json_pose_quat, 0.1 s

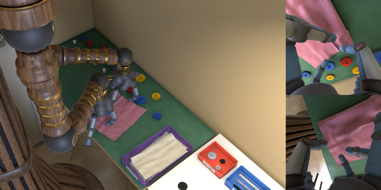R 324 73 830, -3 6 -100, 76 -65 -6, 61, tips 0 -40 179, 145 0 158, 0 41 179, -144 0 159. L 489 177 829, 0 7 -100, -60 80 5, 62, tips 0 40 179, 146 0 158, 0 -41 179, -146 0 158. Base. Camera 21 -1018 2297, 29 59 -75, 91 -41 3
{"right": {"position": [0.324, 0.073, 0.830], "rotation": [0.034, -0.908, -0.417, 0.002], "gripper": 0.061, "thumb": [0.000, -0.040, 0.179], "index": [0.145, 0.000, 0.158], "middle": [0.000, 0.041, 0.179], "ring": [-0.144, 0.000, 0.159]}, "left": {"position": [0.489, 0.177, 0.829], "rotation": [0.011, -0.317, 0.948, 0.032], "gripper": 0.062, "thumb": [0.000, 0.040, 0.179], "index": [0.146, 0.000, 0.158], "middle": [0.000, -0.041, 0.179], "ring": [-0.146, 0.000, 0.158]}, "base": [0.000, 0.000, 0.000]}

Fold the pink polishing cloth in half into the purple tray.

{"right": {"position": [0.324, 0.073, 0.822], "rotation": [0.019, -0.917, -0.398, -0.002], "gripper": 0.053, "thumb": [0.000, -0.035, 0.179], "index": [0.146, 0.000, 0.158], "middle": [0.000, 0.036, 0.179], "ring": [-0.146, 0.000, 0.158]}, "left": {"position": [0.489, 0.169, 0.821], "rotation": [0.016, -0.334, 0.942, 0.021], "gripper": 0.054, "thumb": [0.000, 0.035, 0.179], "index": [0.145, 0.000, 0.158], "middle": [0.000, -0.037, 0.179], "ring": [-0.146, 0.000, 0.157]}}
